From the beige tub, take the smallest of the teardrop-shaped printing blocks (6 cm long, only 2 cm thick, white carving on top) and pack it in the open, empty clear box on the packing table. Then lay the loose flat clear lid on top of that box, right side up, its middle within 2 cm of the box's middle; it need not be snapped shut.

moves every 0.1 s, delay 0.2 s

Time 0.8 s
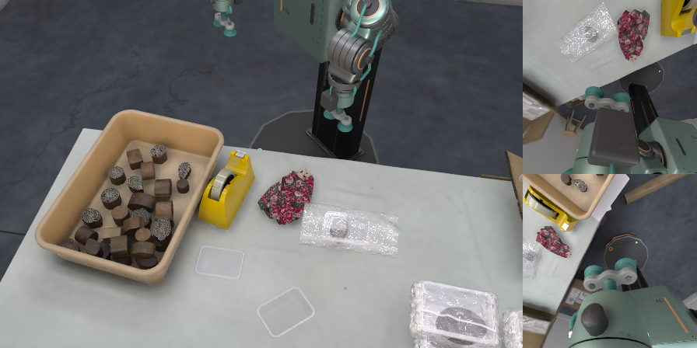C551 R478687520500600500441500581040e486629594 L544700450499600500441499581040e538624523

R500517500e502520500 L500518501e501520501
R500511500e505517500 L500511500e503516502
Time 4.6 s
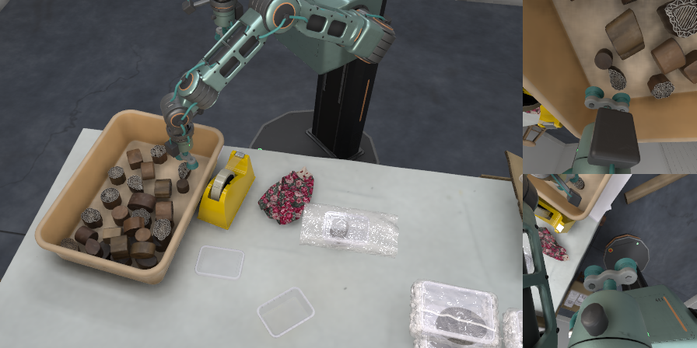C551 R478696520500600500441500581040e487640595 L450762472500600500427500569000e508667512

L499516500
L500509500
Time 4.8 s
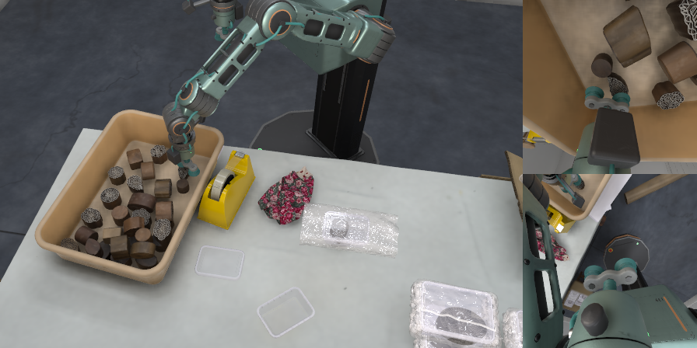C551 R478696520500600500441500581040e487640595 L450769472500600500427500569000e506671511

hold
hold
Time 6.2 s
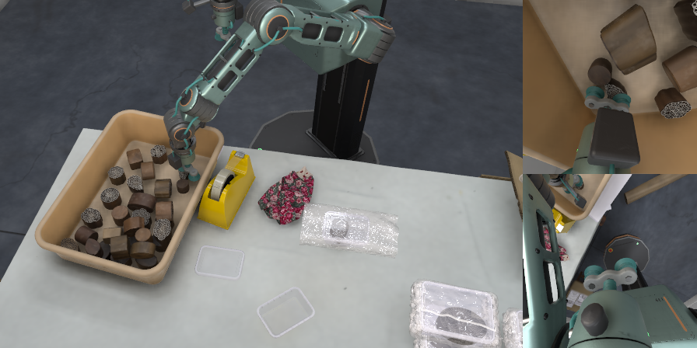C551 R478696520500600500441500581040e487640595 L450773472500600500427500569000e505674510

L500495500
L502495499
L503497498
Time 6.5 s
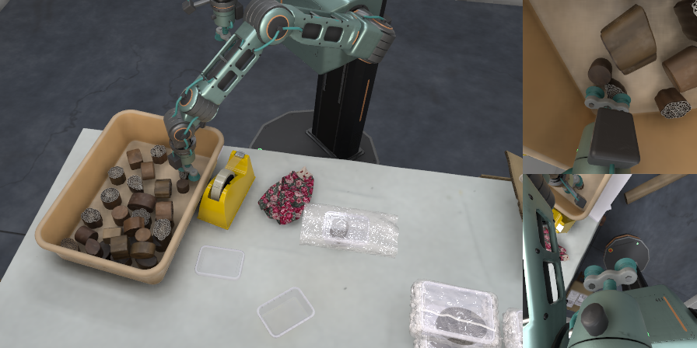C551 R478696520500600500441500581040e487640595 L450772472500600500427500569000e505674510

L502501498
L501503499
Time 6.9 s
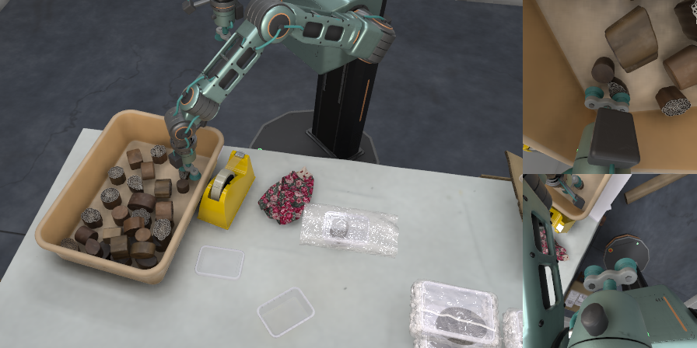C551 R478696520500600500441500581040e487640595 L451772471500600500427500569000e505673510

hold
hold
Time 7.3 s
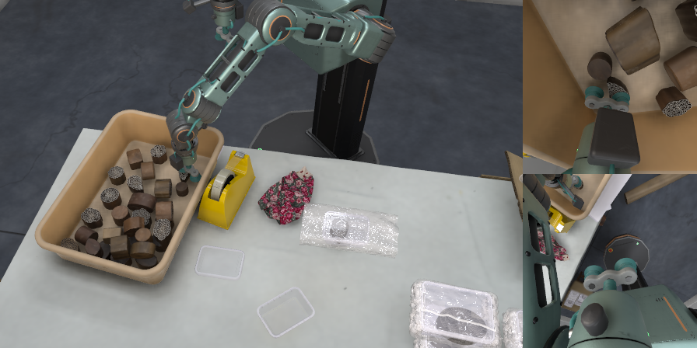C551 R479696520500600500441500581040e487640595 L451772471497600502427497569000e506673508

L501470504
L501455504
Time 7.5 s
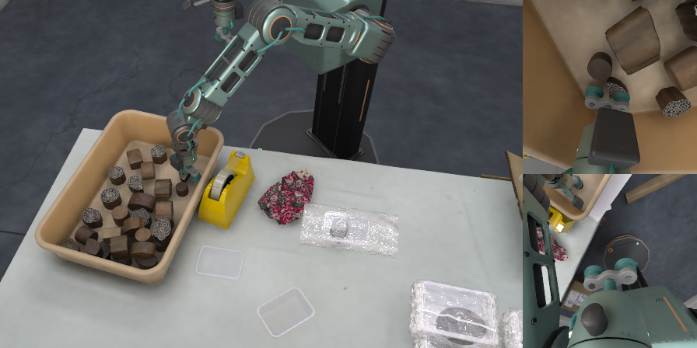C551 R478696520500600500441500581040e487640595 L451772471497600502427497569000e506673508

L501449502
L503447497498500497500e515476506
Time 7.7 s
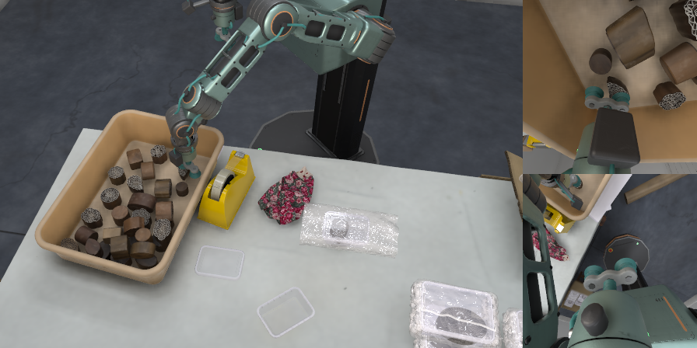C551 R478696520500600500441500581040e487640595 L451767472498600502427497569000e507669510

L506450491e516478502
L510460483498497498500
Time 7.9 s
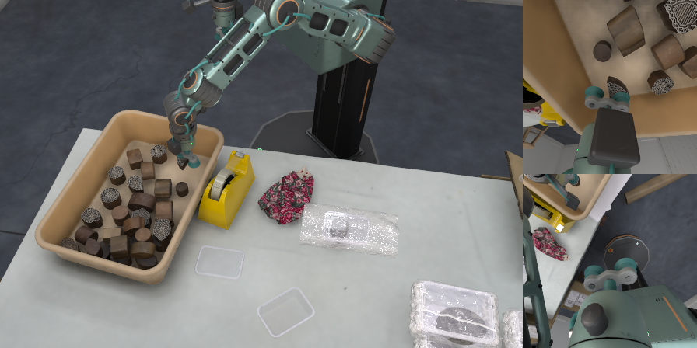C551 R478696520500600500441500581040e487640594 L451756472497600502427497569000e511663511

L514471477497493499500
L516483474497488500500
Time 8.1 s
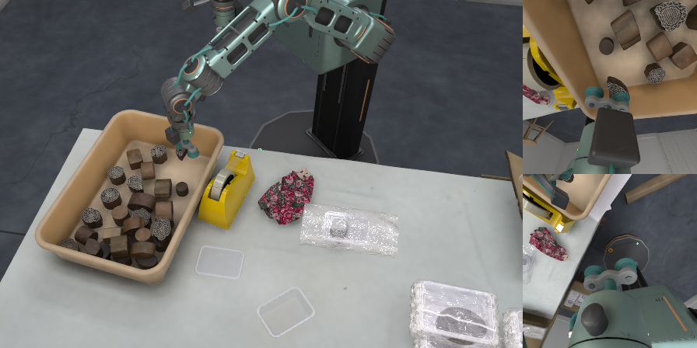C551 R478696520500600500441500581040e487640594 L453742470498600502427497569000e517656510

L517490472497484500500
L521496467496482500500
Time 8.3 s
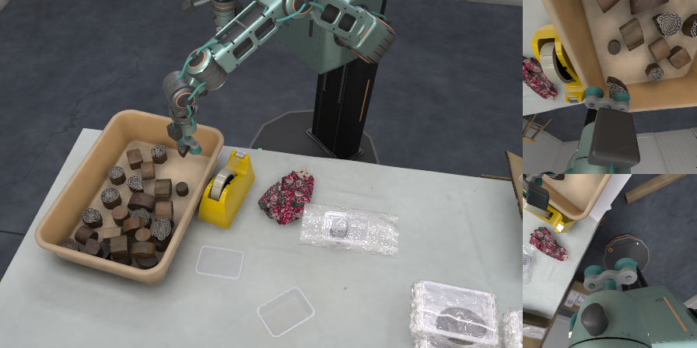C551 R478696520500600500441500581040e487640594 L456737465497600501423497564000e520654508

L524499462495482500500
L526500459496483500500
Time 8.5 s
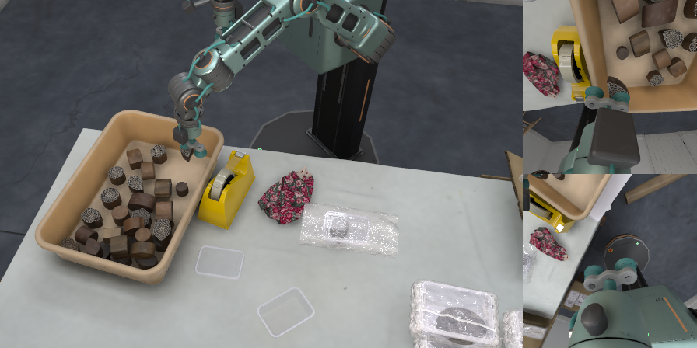C551 R478696520500600500441500581040e487640595 L459736460495600500417496556000e522653507

L526500458497483500500
L526500457497482501500
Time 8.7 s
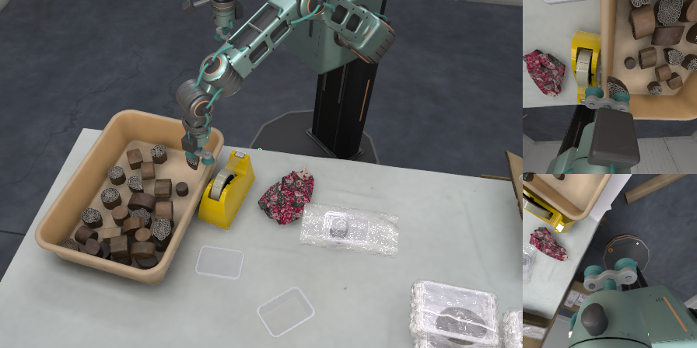C551 R478696520500600500441500581040e487640595 L464736452493600497411495545000e525653504

L526500457497482501500
L526500458497482500500
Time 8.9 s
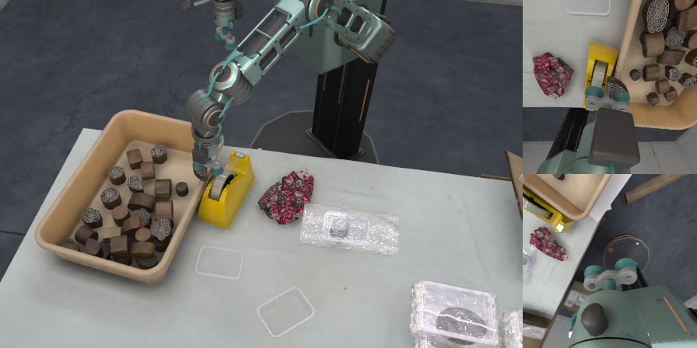C551 R478696520500600500441500581040e487640595 L470735443492600496406494533000e528653499

L526500459497482500500
L526500459497482500500
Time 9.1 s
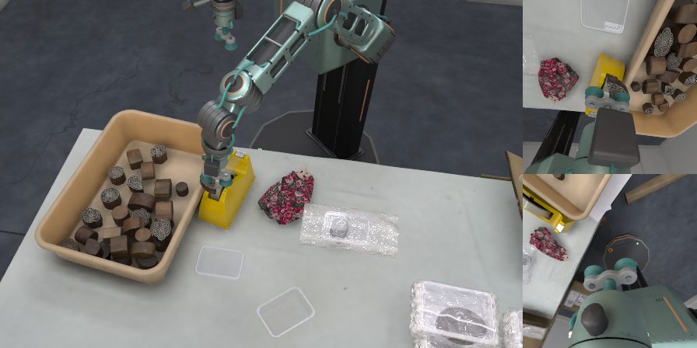C551 R478696520500600500441500581040e487640595 L476736434490599493402491520000e532654495

L525500460498482500500
L523502463498482500500
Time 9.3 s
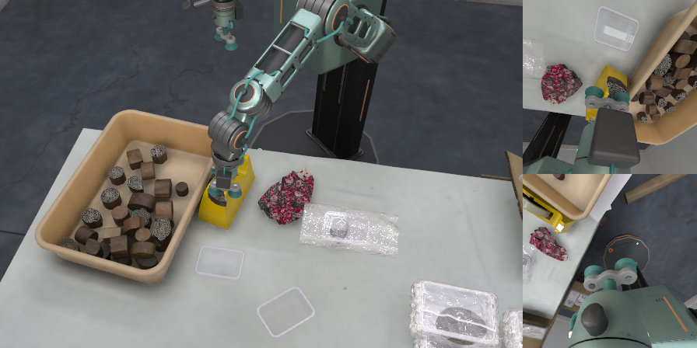C551 R478696520500600500441500581040e487640595 L482736425489599490401490507000e535655491

L521504466498482500500
L520505468498483500500
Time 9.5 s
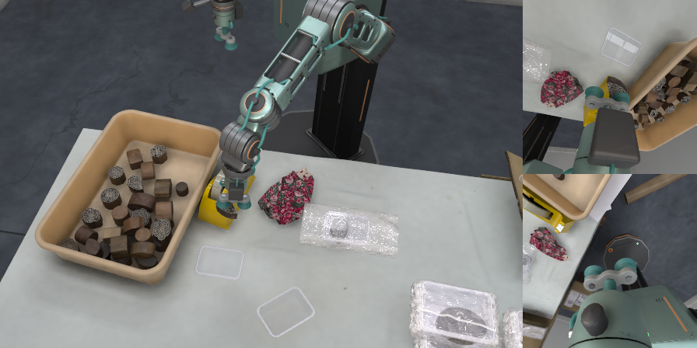C551 R478696520500600500441500581040e487640595 L487736416488598487401487494000e538657487

L520506468498484500500
L522511464499485500500
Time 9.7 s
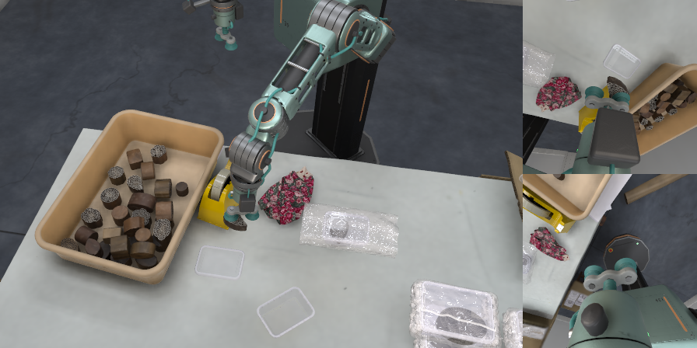C551 R478696520500600500441500581040e487640595 L492737409488598485403485482000e540659483

L525515460499486500500
L526519458500486500500
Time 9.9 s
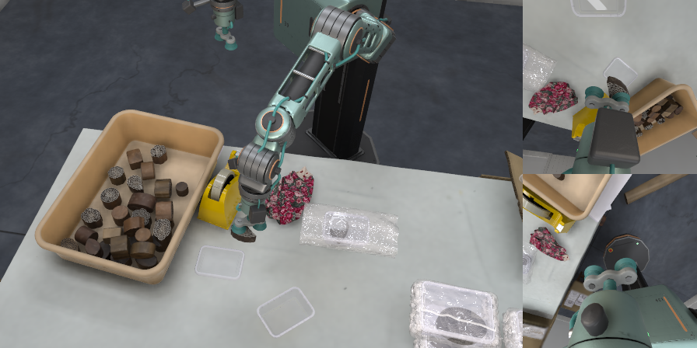C551 R478696520500600500441500581040e487640595 L496738402488598481406483471000e542662479

L526521459500485501500
L524523462499484501500
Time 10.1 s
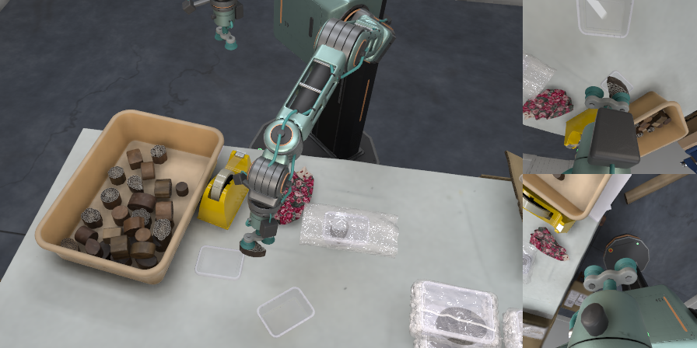C551 R478696520500600500441500581040e487640595 L503742391488597479411480459000e545671472

L522523465499485500500
L518520472500488500500
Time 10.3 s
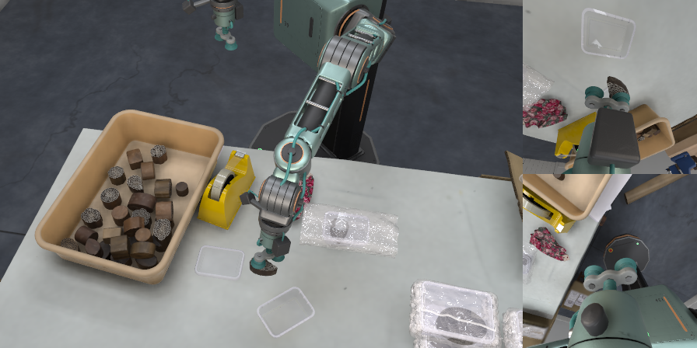C551 R478696520500600500441500581040e487640595 L509746383488597477417478449000e547679467

L514516479501490500500
L508509489
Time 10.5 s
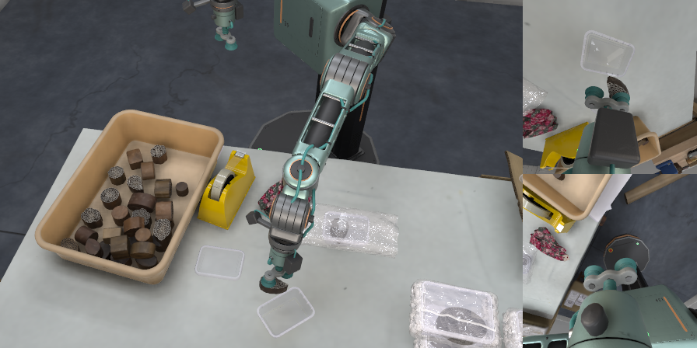C551 R478696520500600500441500581040e487640595 L513750377489596475421476443000e547683465

L503503498501498498500
L501499502502499497500
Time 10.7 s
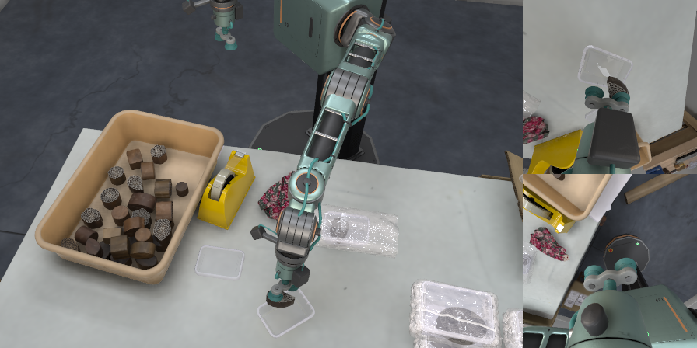C551 R478696520500600500441500581040e487640595 L516754372489596473426474437000e548691462

hold
L500500501503500497500
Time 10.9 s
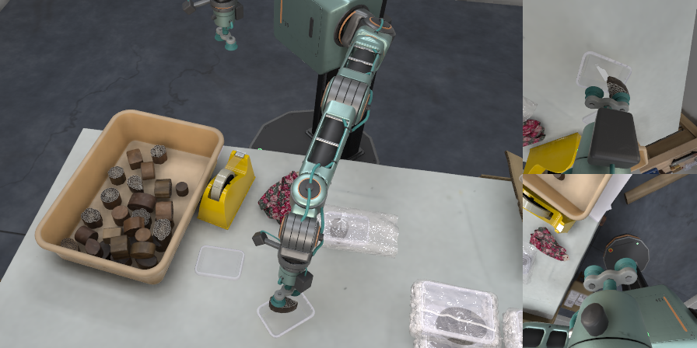C551 R478696520500600500441500581040e487640594 L517754371489596473427474437000e548693462

L500501501503500497500
L501501502
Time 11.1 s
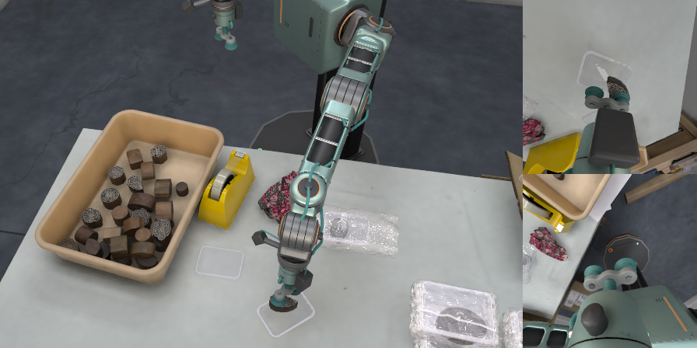C551 R478696520500600500441500581040e487640595 L517754371490596473427475436000e548693462

hold
hold
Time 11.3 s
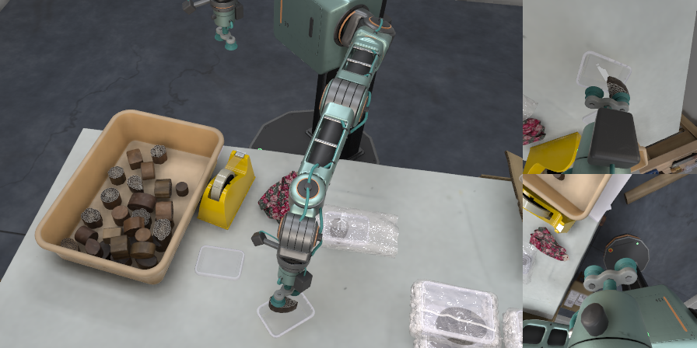C551 R478696520500600500441500581040e487640595 L517754371491596474427476436000e548695462

L502513500
L502526498
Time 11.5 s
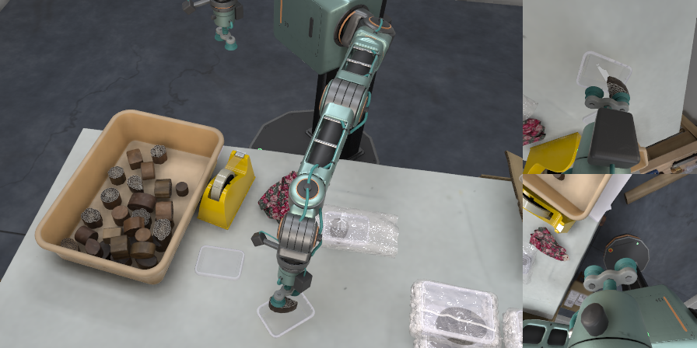C551 R478696520500600500441500581040e487640595 L517754371491596474427476436000e548695462

L502534498
L502533500
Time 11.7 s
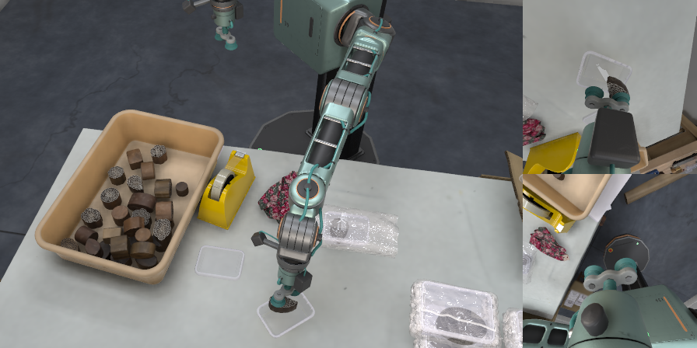C551 R478696520500600499441500581040e487640594 L517756371491596474427476436000e548696461

L501527502
L501521503
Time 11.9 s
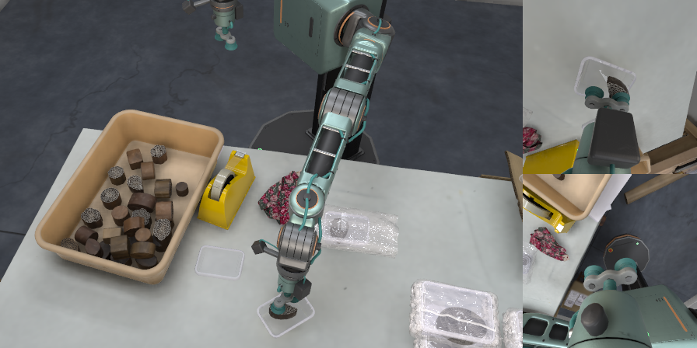C551 R478696520500600500441500581040e487640595 L517765370491596474427476436000e547705460

L501514503
L501508503
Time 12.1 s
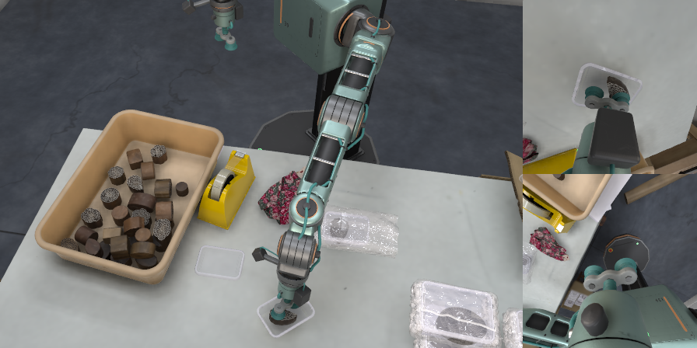C551 R478696520500600500441500581040e487640595 L517769369491596474427476436000e547707460

L501503503
hold
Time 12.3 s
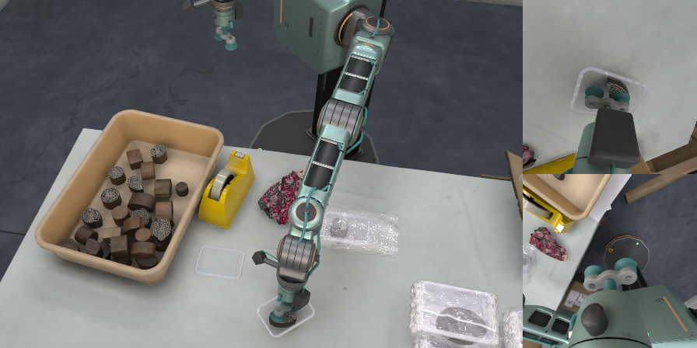C551 R478696520500600500441500581040e487640595 L517773370491596474427476436000e547710460

hold
L501502503500500500530
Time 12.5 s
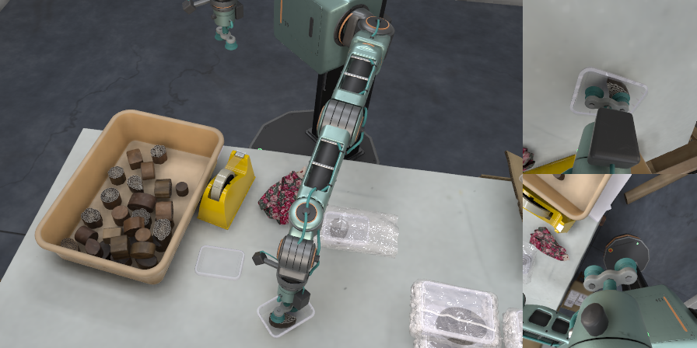C551 R478696520500600499441500581040e487640595 L517773369491596473427475436000e547710460

L501501503
L501497503502500498500
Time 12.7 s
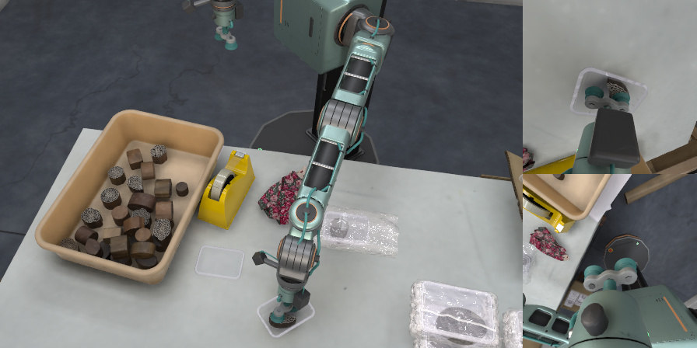C551 R478696520500600500441500581040e487640595 L517773369490596473427475436000e548707460

L501492501
L501480501
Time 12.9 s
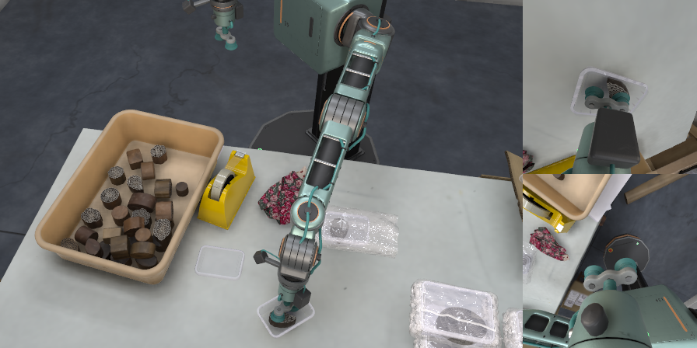C551 R478696520500600500441500581040e487640595 L517773370488595472427472437000e548705460

L500468503
L495461507500501500500
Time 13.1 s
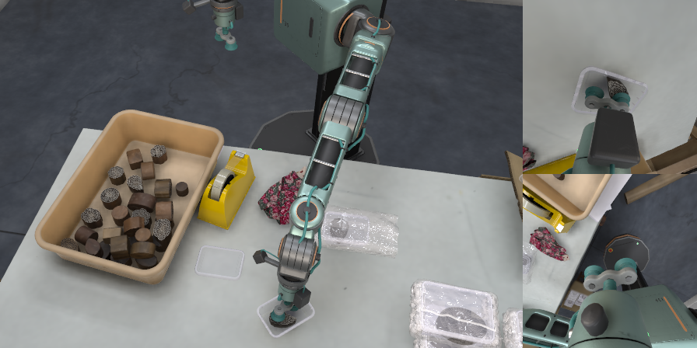C551 R478696520500600500441500581040e487640595 L517772370490596473427475436040e548706460

L489463512500504499500
L485476515500509499500
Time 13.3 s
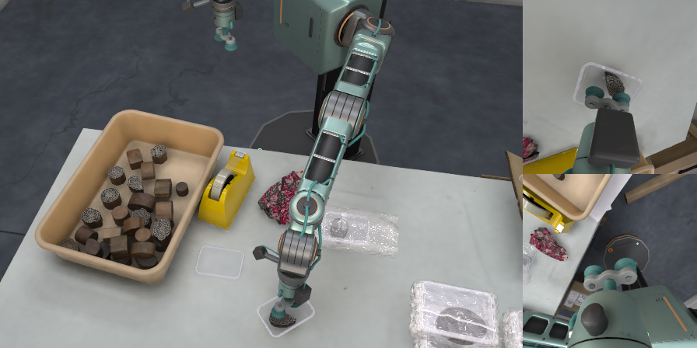C551 R478696520500600500441500581040e487640594 L517763370491596474427475437040e548697461

L481489517499515499500
L478498520499517499500
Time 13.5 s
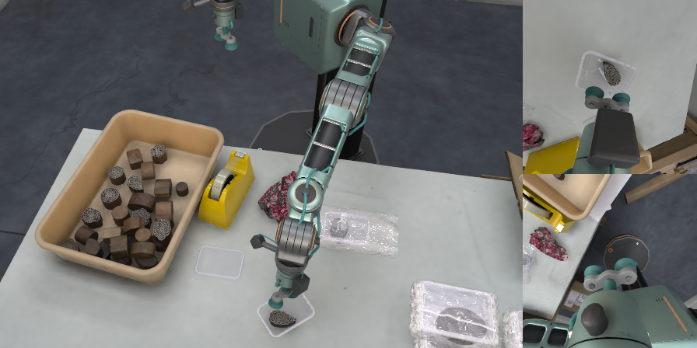C551 R478696520500600500441500581040e487640594 L515758372490596474425475438040e547693462

L474501523499518499500
L472502525499518499500
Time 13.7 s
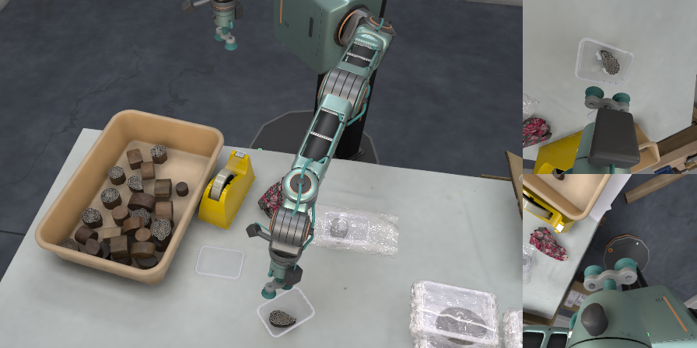C551 R478696520500600500441500581040e487640594 L510755377487596474417476449040e546686465

L471501526499518499500
L472502525499518499500
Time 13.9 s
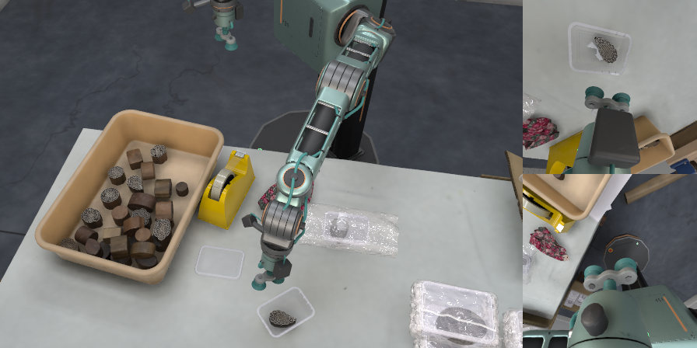C551 R478696520500600500441500581040e487640594 L506755380486596475413476458040e545684466

L472502525500518500500
L472502525500518500500
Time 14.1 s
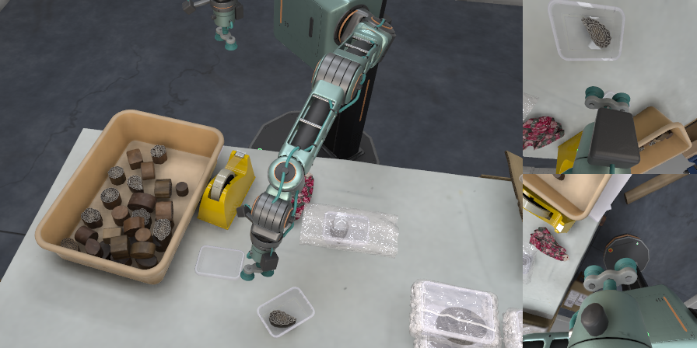C551 R478696520500600500441500581040e487640594 L497756387483596477407476473040e541680469

L473502525499517499500
L473502524499516499500
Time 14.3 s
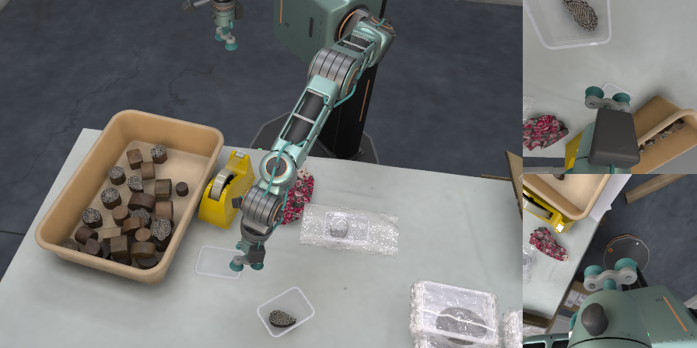C551 R478696520500600500441500581040e487640594 L493756391480596478404477483040e540679470

L475501522500515500500
L480501518500513500500e488500508
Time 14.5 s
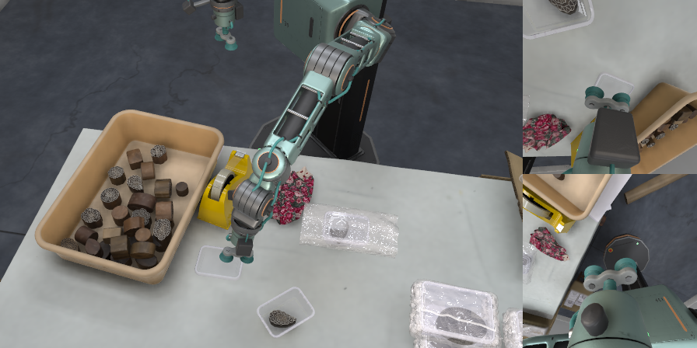C551 R478696520500600500441500581040e487640594 L487757396478596480403477496040e537678472

L485501514500511500500
L491501508
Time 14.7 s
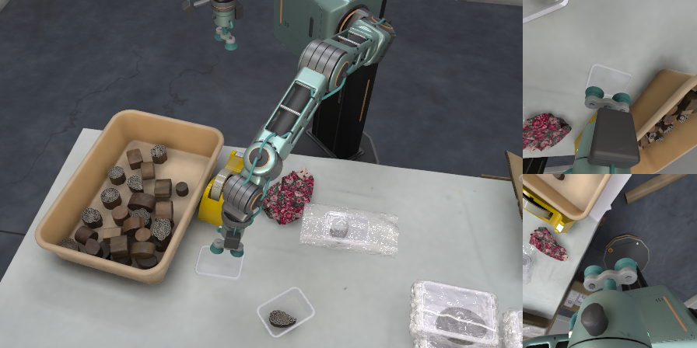C551 R478696520500600500441500581040e487640594 L481757401477596482403478507040e535678474

L497500503500502500500
hold
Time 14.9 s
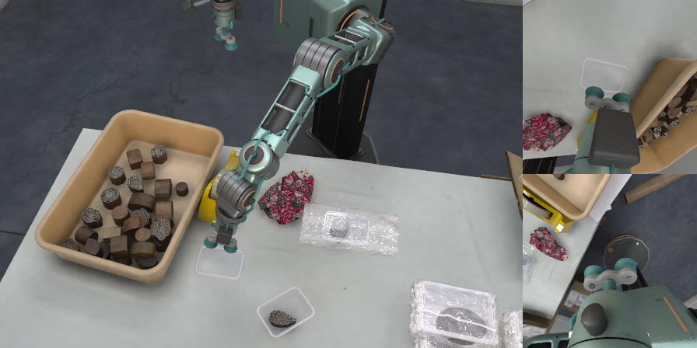C551 R478696520500600500441500581040e487640594 L478757404475596484404478515040e532678475

hold
L501515500500500500460
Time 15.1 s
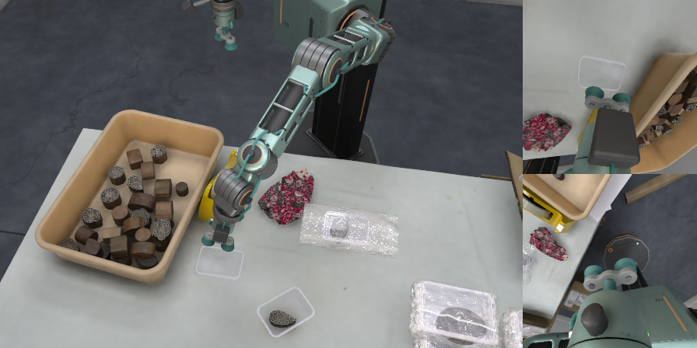C551 R478696520500600500441500581040e487640594 L477757405475596485404478517040e532678475

L502531500501500500500
L502539500
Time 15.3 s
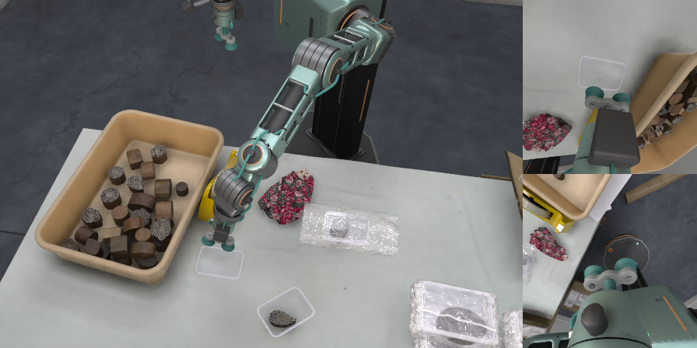C551 R478696520500600500441500581040e487640595 L477759405475596485404478517040e532679475

L501536500
L498528499500500501500
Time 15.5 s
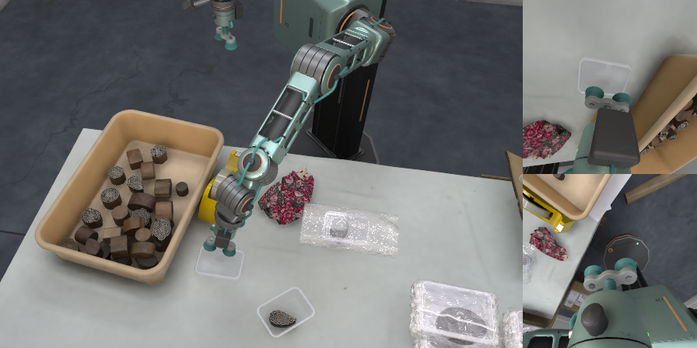C551 R478696520500600500441500581040e487640595 L477766405475596486404478517000e531681474

L495518497
L496509498
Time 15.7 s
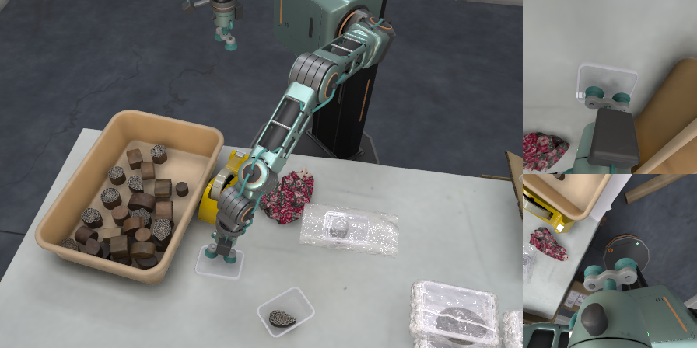C551 R478696520500600500441500581040e487640595 L477773405475596486404478516000e531686473

hold
L500501500
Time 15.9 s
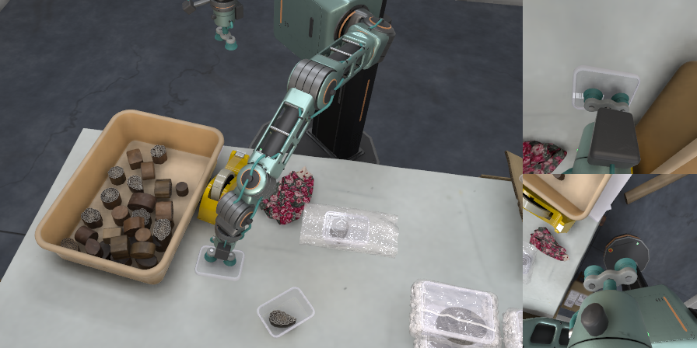C551 R478696520500600500441500581040e487640595 L476776404475596486404477516000e530691472

hold
L500498499
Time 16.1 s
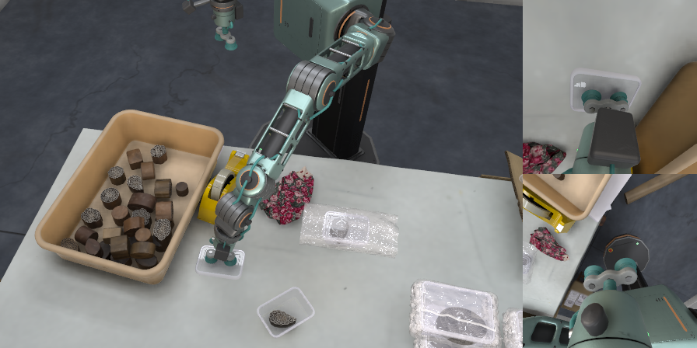C551 R478696520500600500441500581040e487640595 L476776404475596486404478516000e530691472

L500485499
L501470498
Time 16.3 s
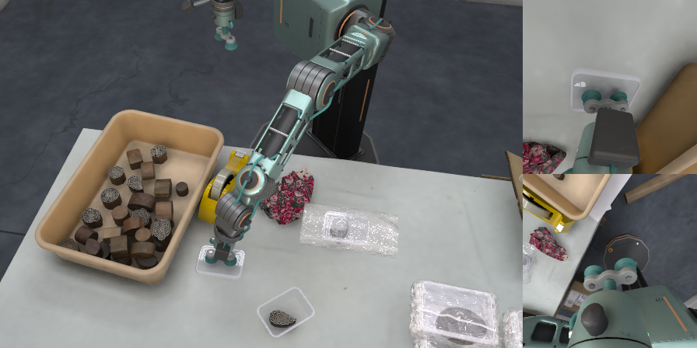C551 R478696520500600500441500581040e487640595 L476776404476596486404478516000e530691472

L508459494
L515458488500499501500
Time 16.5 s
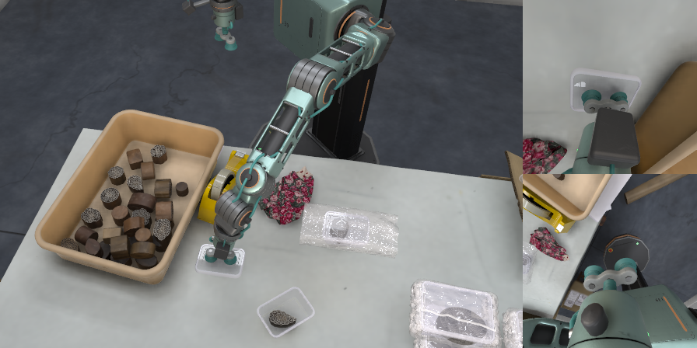C551 R478696520500600500441500581040e487640595 L476772404476596486404478516000e530690472

L518470483500493501500
L519484482500487501500
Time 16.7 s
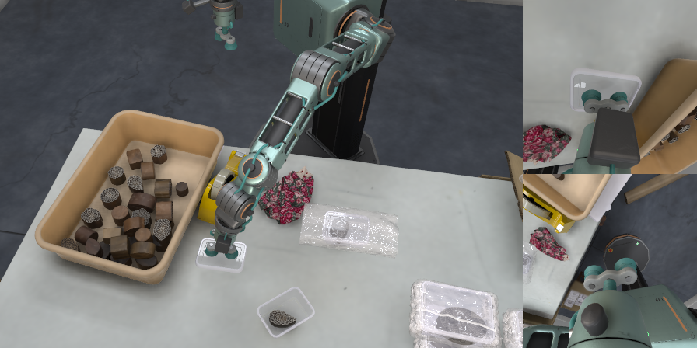C551 R478696520500600500441500581040e487640594 L478763402475596486404478516000e532684473

L524494478499483501500
L528497475499482501500
